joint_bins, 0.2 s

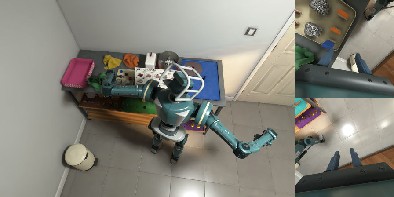R joints 81 120 -98 89 -85 74 -37, 150 -675 148, 0 0 -100, 10 -99 0, 33. L joints 71 129 -101 100 98 -63 -85, 93 641 131, -1 0 -100, -80 -60 0, 67. Torso joints 493. Base. Camera -620 -192 1578, 44 28 -85, 48 -87 -4

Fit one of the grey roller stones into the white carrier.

128 128 128 128 128 128 128 77 128 128 128 128 128 128 128 155 128 126 134 107
